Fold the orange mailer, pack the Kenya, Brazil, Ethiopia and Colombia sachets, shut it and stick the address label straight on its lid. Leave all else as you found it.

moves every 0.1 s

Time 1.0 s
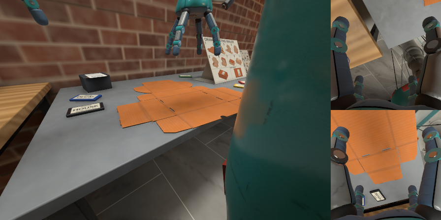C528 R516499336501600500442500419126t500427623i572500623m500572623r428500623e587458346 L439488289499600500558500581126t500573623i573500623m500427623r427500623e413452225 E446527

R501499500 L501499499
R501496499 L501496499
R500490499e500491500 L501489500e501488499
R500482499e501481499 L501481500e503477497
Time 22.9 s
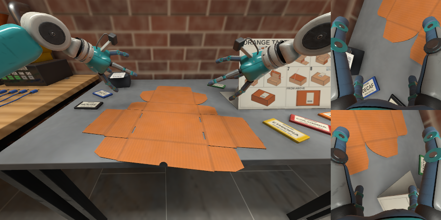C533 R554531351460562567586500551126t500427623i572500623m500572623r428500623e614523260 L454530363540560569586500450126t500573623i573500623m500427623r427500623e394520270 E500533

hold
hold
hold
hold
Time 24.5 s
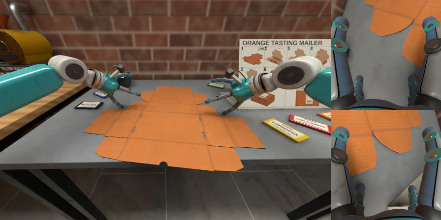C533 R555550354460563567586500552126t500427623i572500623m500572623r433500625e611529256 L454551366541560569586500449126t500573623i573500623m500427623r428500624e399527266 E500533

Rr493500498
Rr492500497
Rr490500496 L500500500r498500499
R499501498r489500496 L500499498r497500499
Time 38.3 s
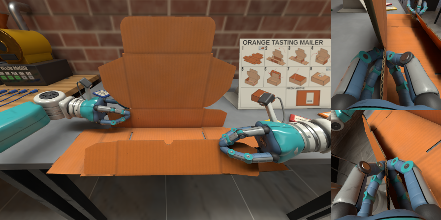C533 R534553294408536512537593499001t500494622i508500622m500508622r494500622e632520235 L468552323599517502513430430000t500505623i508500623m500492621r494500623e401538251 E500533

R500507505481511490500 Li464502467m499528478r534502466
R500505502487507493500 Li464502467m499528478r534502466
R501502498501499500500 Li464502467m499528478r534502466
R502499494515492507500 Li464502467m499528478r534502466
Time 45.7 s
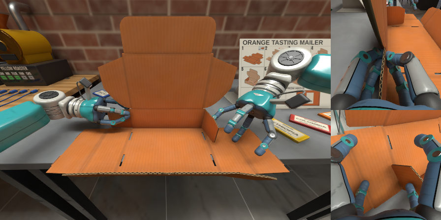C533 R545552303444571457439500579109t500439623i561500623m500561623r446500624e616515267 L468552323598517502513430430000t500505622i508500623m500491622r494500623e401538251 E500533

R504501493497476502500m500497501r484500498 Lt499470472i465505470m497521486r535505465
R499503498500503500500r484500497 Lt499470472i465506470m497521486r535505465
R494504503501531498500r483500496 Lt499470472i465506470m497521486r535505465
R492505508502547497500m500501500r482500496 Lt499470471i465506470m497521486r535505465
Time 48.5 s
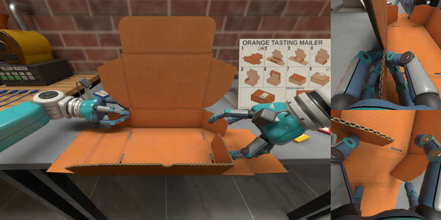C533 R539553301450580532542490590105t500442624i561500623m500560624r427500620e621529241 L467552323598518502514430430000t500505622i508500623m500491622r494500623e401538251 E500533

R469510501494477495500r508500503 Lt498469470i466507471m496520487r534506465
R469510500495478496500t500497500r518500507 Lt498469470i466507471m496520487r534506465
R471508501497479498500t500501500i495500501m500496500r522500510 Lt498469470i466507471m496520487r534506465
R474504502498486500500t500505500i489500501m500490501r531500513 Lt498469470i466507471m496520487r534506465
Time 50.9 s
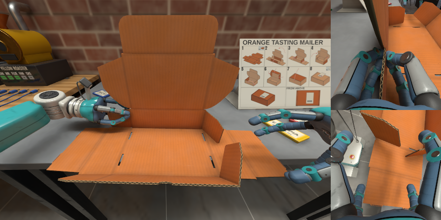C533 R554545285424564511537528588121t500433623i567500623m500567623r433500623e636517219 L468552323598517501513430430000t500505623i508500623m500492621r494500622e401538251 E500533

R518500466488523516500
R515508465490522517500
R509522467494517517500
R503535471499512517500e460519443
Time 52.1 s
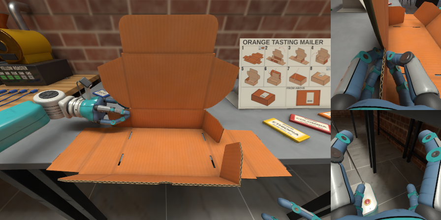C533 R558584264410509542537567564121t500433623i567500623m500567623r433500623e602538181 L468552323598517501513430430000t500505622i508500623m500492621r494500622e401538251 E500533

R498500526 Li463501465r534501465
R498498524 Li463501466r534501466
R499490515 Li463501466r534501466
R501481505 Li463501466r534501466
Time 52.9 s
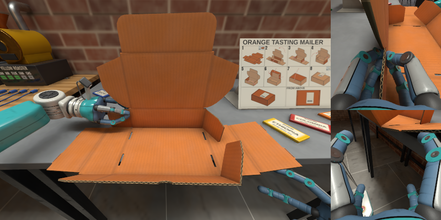C533 R558570273410507542535568564121t500433623i566500624m500567623r433500623e606536184 L468552323598517502513430430000t500505622i508500623m500492621r494500622e401538251 E500533

R491463500500500505500i501500499 Li463502465r535502465
R487463501502500505500i503500498 Li463502465m499529476r535502465
R483467503506500504500i505500498 Lt500473477i463502465r535502464
R479472505509500502500i507500498 Li463502465r535502464
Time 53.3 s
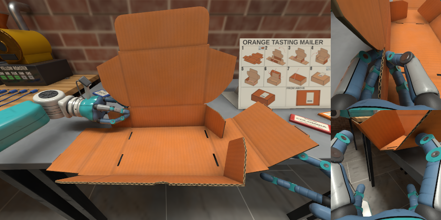C533 R552554274409500542531569566121t500433623i563500624m500567623r433500623e606535181 L468551323599516502513429430000t500505622i509500623m500492621r494500623e401538252 E500533

R477479507513500500500 Li463502465r535502464
R477484508515500500500i505500499 Li463502465r535502464
R485491505510500500500 Li463502465m499528477r535502465
R494496501 Li463502465m499528477r535502464
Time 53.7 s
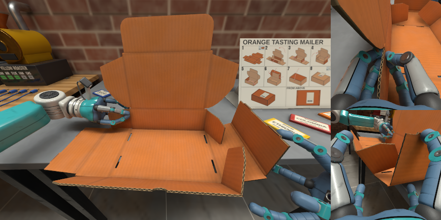C533 R544548276410492542530556577121t500433623i570500622m500567623r433500623e600539182 L468552323599517501513429431000t500505622i509500623m500492621r494500623e401538251 E500533

Li463502465m499528477r535502464
Ri499500501 Li463502464m499528477r535502464
R498499500i498500501 Li463502464m499528477r535502464
R491496502504500501500i497500501 Li463502465r535502464
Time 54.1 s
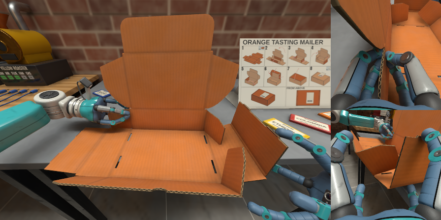C533 R543547276410491542530556577121t500433623i570500622m500567623r433500623e600539182 L468552323598517501513429431000t500505622i509500623m500492621r494500623e401538251 E500533

R484492504508501502500i496500501 Li463502465m499528478r536502464
R479491505508501502500 Li462502465m499528478r536502464
R477492504507500502500i495500502m500496501 Li462502465m499528478r536502464
R477495502m500493502 Li462502465m499528478r536502464
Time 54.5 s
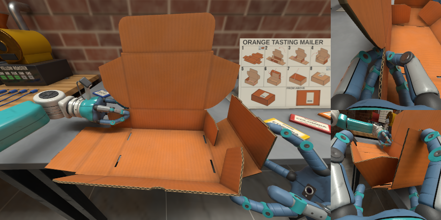C533 R536545278411484542530549582124t500433623i569500622m500570622r433500623e594542184 L468552323598517501513429431000t500505622i509500623m500492621r494500623e401538251 E500533

R481498501i495500502 Li463502465m499528478r535502464
R486499501m500495501 Li463502464m499527478r535502463
R489499501i500500499 Li463502464m499527478r535502463
R493499500 Li463502464m499527478r535502463
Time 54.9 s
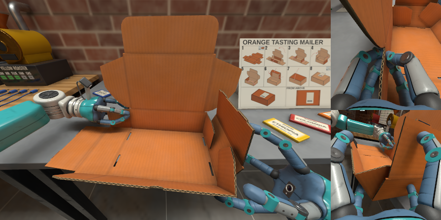C533 R530544278411484542530548583120t500433623i565500624m500566623r432500623e591543185 L468552323598518501514430430000t500505622i509500623m500492621r494500623e401538251 E500533

Ri502500499 Li463502464m499527478r535502463
Rm500498501r502500501 Li463502464m499527478r535502463
Li463502465m499527479r535502464
Rr503500501 Li463502465m499527479r535502464
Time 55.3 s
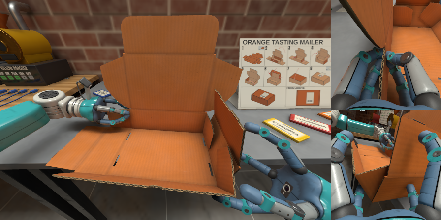C533 R529544278411484542530548583119t500433623i566500623m500566623r432500623e591543185 L468552323598518501514430430000t500505622i509500623m500492621r494500623e401538251 E500533

R502499503500499501500m500499501 Li463502464m499527479r535502463
R504499506500497501500 Li463502464m499527479r536502463
R505500509500495500500 Li463502464m499527479r536502463
R506500511500495500500m500500501 Li463503464m499527479r536502463
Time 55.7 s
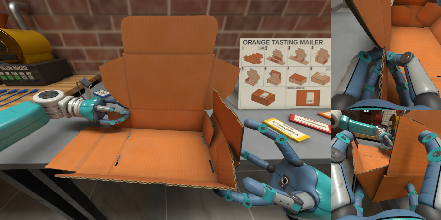C533 R531544281409483538526547584118t500433623i567500623m500565624r433500623e593544188 L467552323598518502514430430000t500505622i508500623m500492621r494500623e401538251 E500533

R507499512500495500500r503500500 Li463503464m499527479r536502463
R506499510500495500500 Li463503465m499527480r536502463
R504499506 Li463503465m499526480r536502463
Rm500500499r502500501 Li463503464m499526480r536502463
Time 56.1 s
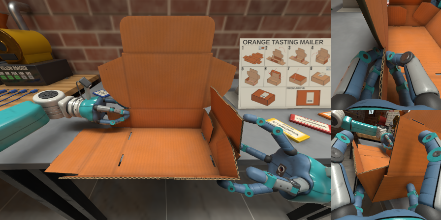C533 R533544284407484533522547585120t500433623i567500623m500566624r434500623e596545195 L467552323598517502514430430000t500505622i508500623m500492621r494500623e401538251 E500533

R500499501m500500499 Li463503464m499526480r536502463
Li463503464m499526480r536502463
Li463503464m499526480r536503463
Rm500501500 Li463503465m499526481r536503463
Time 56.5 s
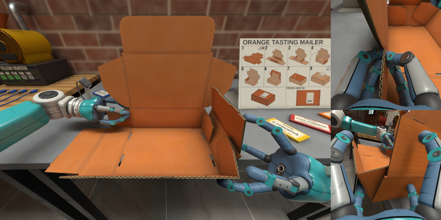C533 R533544284407484533522547585120t500433623i567500623m500566623r434500623e596545195 L467552323598517502514430430000t500505622i508500623m500492621r494500623e401538251 E500533

R500499500500500499500 Li463503465m499526481r536503463
R502500499498504492500 Li463503465m499526481r536503463
R504500498495508485500 Li463503465m499526481r536503463
R505498496492506485500r501500500e529484492 Li463503465m499526481r536503463
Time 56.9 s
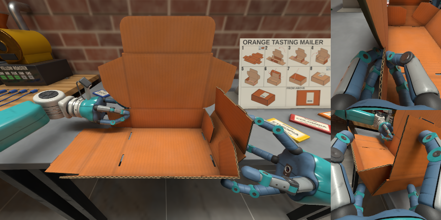C533 R534545284408499540535548581121t500433623i567500623m500567623r435500624e600543192 L468552323598517502514430430000t500505622i508500623m500492621r494500623e401538251 E500533

R505497495490503489500r499500499e531484500 Li463503465m499526481r536503463
R502498495490501495500 Li463503465m499526481r536503463
R499498495491500501500 Lt500472477i463503465m499526481r536503463
R494499496494500510500r499500500 Li463503464m499525481r536503462
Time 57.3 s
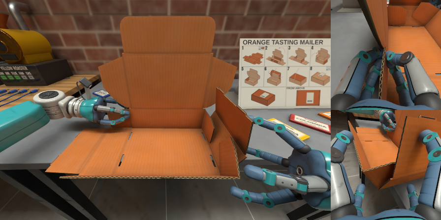C533 R534545281409509541538557573121t500433623i568500623m500567623r434500623e609538192 L468552323598517502513430430000t500505622i508500623m500492621r494500623e401538251 E500533

R490499498497500517500i499500501 Li463503464m499525481r536503462
R489499499499500515500 Li463503464m499525481r536503462
R490499500500500509500i498500501 Li463503464m499525481r536503462
Ri499500500m500499500 Li463503464m499525481r536503462
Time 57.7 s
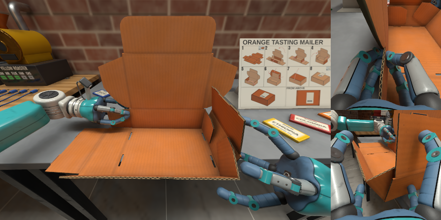C533 R530544281409492541527564572122t500433623i567500623m500568623r433500623e600542190 L468552323598517502514430430000t500505622i508500623m500492621r494500623e401538251 E500533

R497499500m500498501 Li463503464m499525481r536503462
Li463503464m499525482r536503462
Rm500498501 Li463503464m499525482r536503462
Li463503464m499525482r536503462
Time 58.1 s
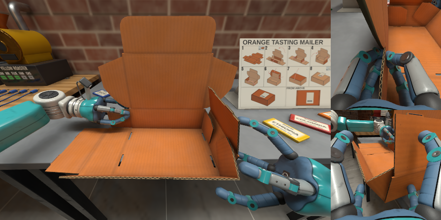C533 R530544281409493541527564571121t500433623i566500623m500568623r433500623e599542190 L468552323598517502514430430000t500505622i508500623m500492621r494500623e401538251 E500533

R499499500500499501500t500504500i496500500m500495500r505500500 Lt499472476i463503465m499525482r536503462
R500499501497499504500t500512500i488500500m500487500r512500500 Li463503465m499525482r536503462
R502498504495499507500i488500500m500487500r512500500 Li463503464m499525482r536503461
R503498505494499509500t500509500i489500500m500487500r512500500 Li463503465m499524483r536503462
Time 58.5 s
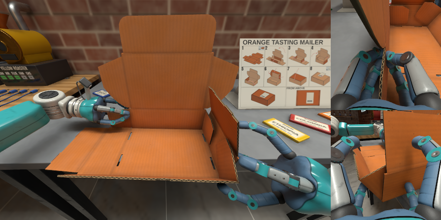C533 R531544282410489541522570568101t500444623i556500623m500559622r443500623e599543190 L468552323598517502514430430000t500505622i508500623m500492621r494500623e401538251 E500533

R503498505494498509500t500505500i488500500m500486501r501500500 Li463503465m499524483r536503462
R503499505494498509500t500504500i489500500m500486501r499500500 Li463503465m499524483r536503462
R503499505493498509500t500505500i495500500m500493501 Li463503465m499524483r536503462
R503499505493498509500t500507500i496500500m500495500 Li463503465m499524483r536503462
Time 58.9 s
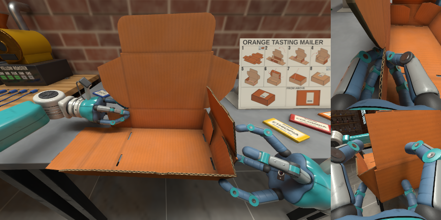C533 R533545284411481541511579560087t500450623i546500623m500550623r441500623e597544192 L467552323598517502513430430000t500505622i508500623m500492621r494500623e401538251 E500533

R503499505494498509500t500508500m500495500 Li463503465m499524483r536503462
R502500505494498509500t500501500m500495500 Li463503464m499524483r536503461
R502500505494498509500t500499500m500495500 Li463503464m499524483r536503461
R502500504494498508500t500499500m500499500 Li463503465m499524483r536503461
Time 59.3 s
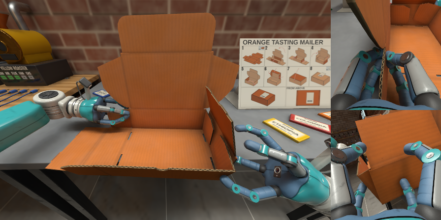C533 R534545286413474541499585552078t500453623i544500623m500545623r440500622e595545194 L468552323598517502513430430000t500505622i508500623m500492621r494500623e401538251 E500533

R502500504494498507500t500507500i490500499m500491500r513500502 Li463503465m499524484r536503462
R501500504493498505500 Li463503465m499524484r536503462
R500501505493498503500t500507499i491500499m500492500r513500501 Li463503465m499524484r536503462
R500501504494498502500t500498500i506500500m500502500r513500499 Li463503465m499524483r536503461
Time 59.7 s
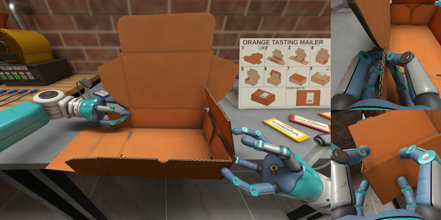C533 R535546288413473541492590543064t500461623i535500622m500538623r448500624e596546196 L468552323598517502513430430000t500505622i508500623m500492622r494500623e401538251 E500533

R499500504494498501500m500505501r513500499 Li463503465m499524483r536503461
R498499503493498497500m500507501r512500499 Li463503465m499524483r536503461
R497497503494498493500m500506501r510500499 Li463503465m499523484r536503461
R494496502496499484500m500505500r509500499 Li463503465m499523484r536503461
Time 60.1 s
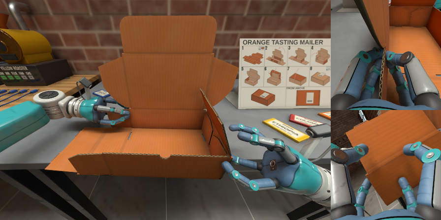C533 R534546289410484541499594535072t500457623i543500623m500542623r456500623e601544198 L468552323598518502514430430000t500505622i508500623m500492622r494500622e401538251 E500533

R491495501498499476500 Li463503465m499523484r536503461
R491494501499500476500m500504500 Li463503465m499523484r536503461
R492494502500500479500 Li463504465m499523484r536503461
R492494502501500481500m500500501r503500501 Li463504465m499523484r536503461
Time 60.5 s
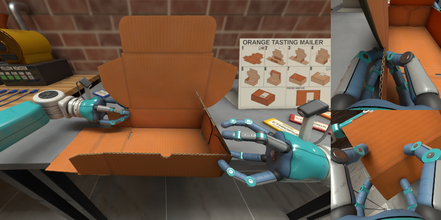C533 R530546289410516540531589534077t500457623i543500623m500546623r460500622e620534208 L467552323598518502514430430000t500505622i508500623m500492622r494500622e401538251 E500533

R493493500501500482500m500498500r502500501 Li463504465m499523484r536503461
R493493500501500483500m500497500r501500501e501499514 Li463504465m499523484r536503461
R493495501500500482500r501500501e484514505 Li463504465m499523484r536503461
R493496501499501479500r500500501e481517510 Li463504465m499523484r536503461
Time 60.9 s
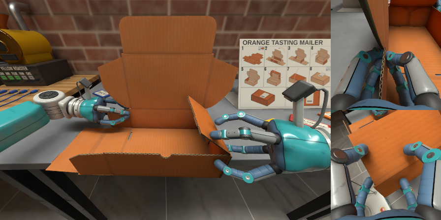C533 R527544289417540540554577535075t500457623i543500623m500544623r459500623e623532216 L467552323598518502514430430000t500505622i508500623m500491622r494500622e401538251 E500533

R492497502499501475500e479517525 Li463504465m499523484r536503461
R491498502499501471500r500500499e476516540 Li463504465m499523485r536503461
R491502502498500470500r500500499e474511550 Li463504465m499523485r536503461
R492506502495500472500e473505553 Li463504465m498523485r536503461
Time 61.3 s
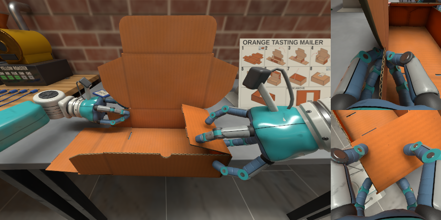C533 R524545289441571539580549534074t500457623i543500623m500544623r457500623e614538232 L468552323598518502514430430000t500505622i508500623m500491622r494500622e401538251 E500533

R493510502493500474500 Li463504465m498523485r536503461
R494512502493500478500 Li463504465m498523485r536503461
R497508501495500486500 Li463504465m498523485r536503461
Rm500499500 Li463504465m498523485r536503461
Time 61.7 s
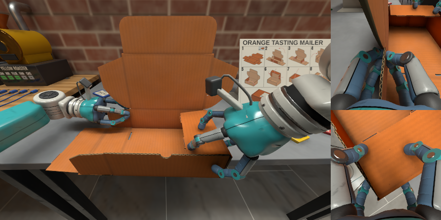C533 R523549290461586533591529530074t500457623i544500623m500544623r456500623e603538249 L468552323598518502514430430000t500505622i508500623m500491622r494500622e401538251 E500533

Ri500500501r502500501 Li463504465m498523485r536503461
Li463504465m498522485r536503461
R499503500498499498500t500497500i502500501m500501500r499500501 Li463504465m498522485r536503461
R497506500493499494500 Li463504465m498522485r536503461
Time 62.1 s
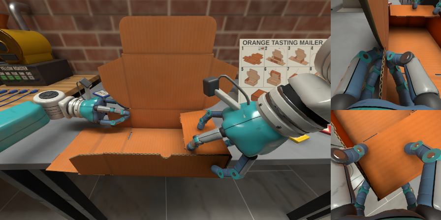C533 R523549290463587532591528530076t500455623i546500623m500545623r455500624e602538250 L467552323598518502514430430000t500505622i508500623m500491622r494500622e401538251 E500533

R496509500488500490500t500497500i502500500m500502500 Lt499472475i463504465m498522485r536503461
R495511501487499487500t500499500 Li463504465m498522485r536503461
R495511502487498487500i499500500r499500499 Li463504465m498522485r536503460
R496510502486499488500i497500500e480493522 Li463504465m498522485r536503460
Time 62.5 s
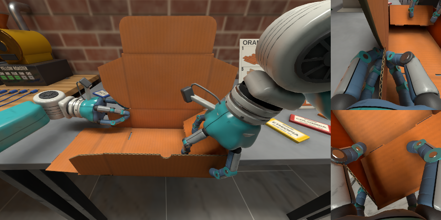C533 R522553291480597516595516527081t500454623i548500623m500548623r454500623e593536259 L468552323598518502514430430000t500505622i508500623m500491622r494500622e401538251 E500533

R497509500487499490500t500501500m500498500e487490522 Li463504465m498522485r536503460
R498508500488499492500i496500501m500497500e493487521 Li463504465m498522485r536503460
R500507499489498494500m500496500e498486519 Li463504465m498522485r536503460
R504506498492494495500i496500501m500495500e505485515 Li463504465m498522485r536503460
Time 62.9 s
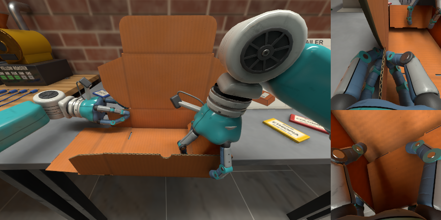C533 R522556291491600501596508527080t500454623i547500624m500548623r454500623e590530269 L468552323598517502514430430000t500505622i508500623m500491622r494500622e401538251 E500533

R508504497494491497500m500495500e512485511 Li463504465m498522485r536503460
R511502496495491499500i497500500m500496500e516484509 Lt499472475i463504465m498522485r536504460
R512500497496491501500m500498500e518484508 Lt499472475i463504465m498522485r536504460
R511500498496491501500m500501500e516486506 Lt499472475i463504465m498522485r536504460
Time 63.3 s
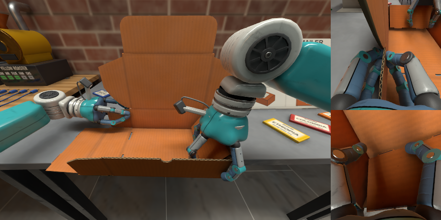C533 R526557290493599493591509540076t500455623i546500624m500544623r454500623e596523273 L468552323598517501513430430000t500505622i508500623m500491622r494500622e401538251 E500533

R510500498496493501500i497500499e512489503 Lt499472475i463504465m498522485r536504460
R508499499498495500500 Lt499472475i463504465m498522485r536504460
R506499500499494500500 Lt499472475i463504465m498521486r536504460
R503499502500492501500e506490505 Lt499472475i463504465m498521486r536504460
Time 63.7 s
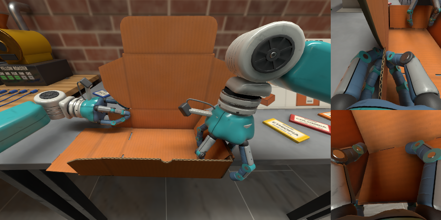C533 R529558290493599489587511548077t500455623i546500623m500545623r454500623e600520274 L468552323598517501513430430000t500505622i508500623m500491622r494500622e401538251 E500533

R501499504502490501500e506485509 Lt499472475i463504465m498521486r536504460
R500499505505488501500e504488508 Lt499472475i463504465m498521486r536504460
R498499506507488501500 Lt499472475i463504465m498521486r536504460
R498498507507488502500 Lt499472475i463504465m498521486r536504460
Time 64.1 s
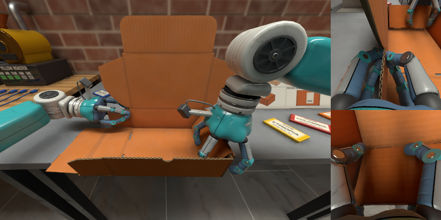C533 R529558292493600494578509562077t500455623i544500623m500545623r454500623e602515277 L468552323598517501513430430000t500505622i508500623m500491622r494500622e401538251 E500533

R497498507507488502500 Lt499472475i463504465m498521486r536504460
R498499504505493501500 Lt499472475i463504465m498521486r536504460
Ri501500500 Lt499472475i463504465m498521486r536504460
Lt499472475i463504465m498521486r536504460
Lt499472475i463504465m498521486r536504460
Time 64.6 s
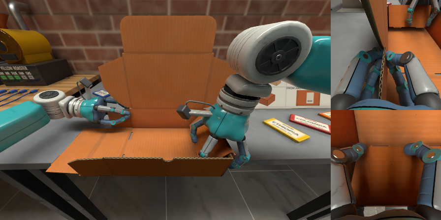C533 R528558294491600500571506571077t500454623i544500623m500545623r454500623e602514278 L468552323598517501513430430000t500505622i508500623m500491622r494500622e401538251 E500533

R501499499t500505500i499500500m500495500r505500500 Lt499472475i463504465m498521486r536504460
R502499499 Lt499472475i463504465m498521486r536504460
R503500500t500499500i500500501m500495500r505500500 Lt499472475i463504465m498521486r536504460
R503500500t500498500m500495500r505500500 Lt499472475i463504465m498521486r536504460
